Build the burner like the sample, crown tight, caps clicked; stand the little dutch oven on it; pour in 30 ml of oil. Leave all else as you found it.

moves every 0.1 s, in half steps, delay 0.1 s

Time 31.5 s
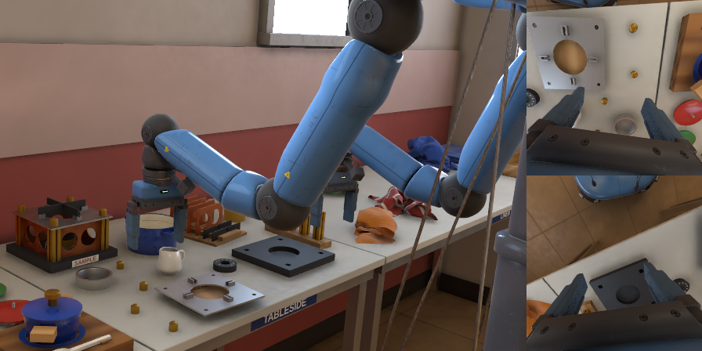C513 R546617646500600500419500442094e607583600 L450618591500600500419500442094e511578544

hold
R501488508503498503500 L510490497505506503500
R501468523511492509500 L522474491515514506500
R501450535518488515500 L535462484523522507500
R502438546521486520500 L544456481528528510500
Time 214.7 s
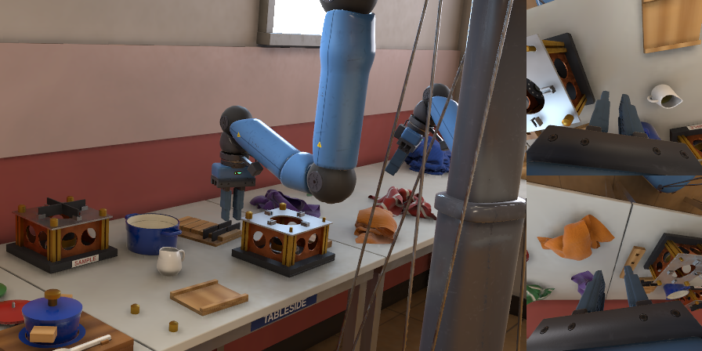C513 R591597712461591515465500407034e633576632 L481620639500600500405500469019e537576586

L439508410498546501500
L439508410500546500505
L439510409498546501500
L439508409499546503503
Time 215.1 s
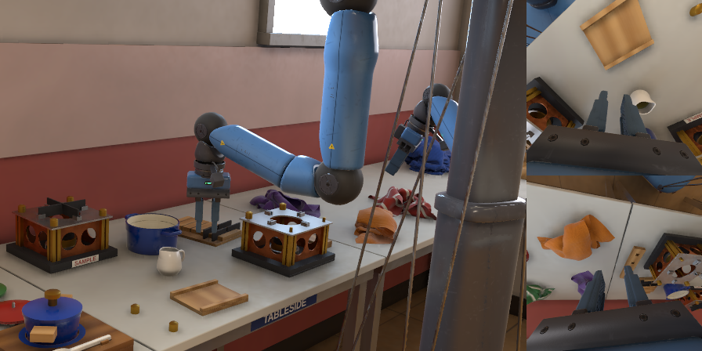C513 R591597712461591515465500407034e633576632 L468622619501600500400501505027e539576586

L437508411499544503500
L437510409499544503503
L437510409498546501500
L439516410498548501504
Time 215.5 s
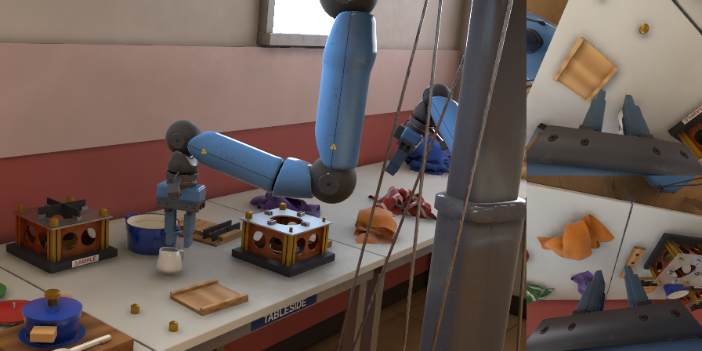C513 R591597712461591515465500407034e633576632 L455624599500600501408500539034e534576588

L441532416498550501500
L445548423499552503503
R500500500 L456566435499552503500
L465578450498548501500
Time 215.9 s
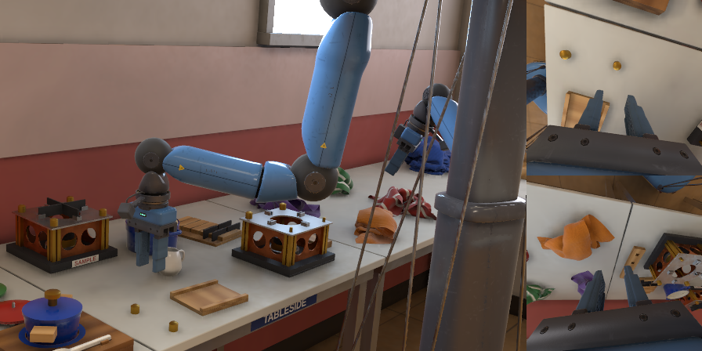C513 R591597712461591515465500407034e633576632 L445634584500600501426500568037e525576587

L477570468498536501500
L486552482499524503500
L491526492499512503500
L497506497
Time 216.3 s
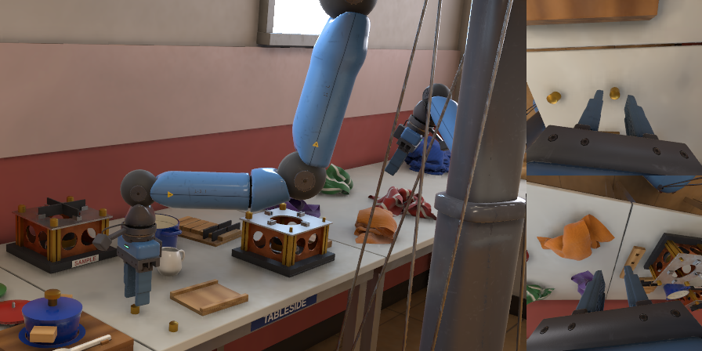C513 R590597712461591515465500407034e633576632 L442646579500600500441500581037e521575586

hold
L500500500500500500500
L500502500
L498512501
L499522503
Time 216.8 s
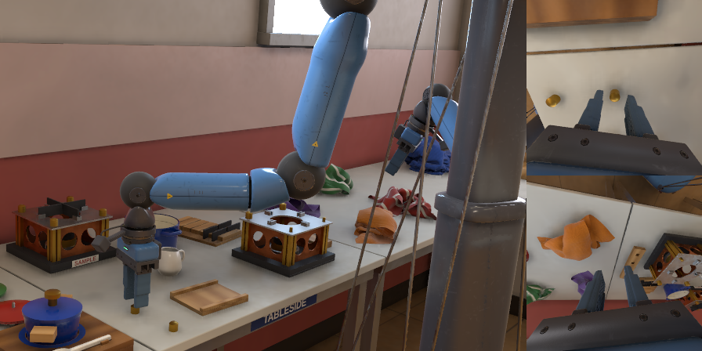C513 R591597712461591515465500407034e633576632 L442647579500600500442500581037e520575586

L501524502
L500520500
L500510500
hold
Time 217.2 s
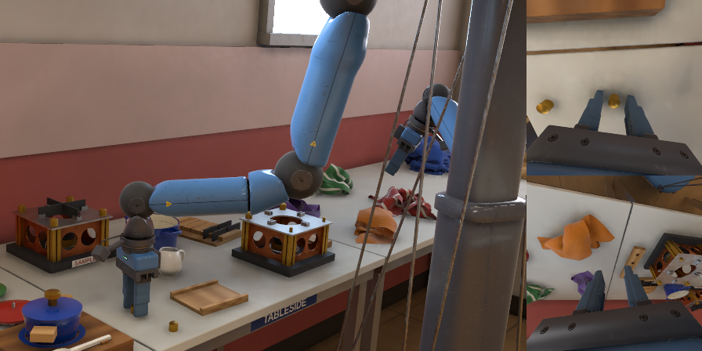C513 R591597712461591515465500407034e633576632 L442651580500600500442500581037e520575586

L500500500
L500500500500500500463
hold
hold
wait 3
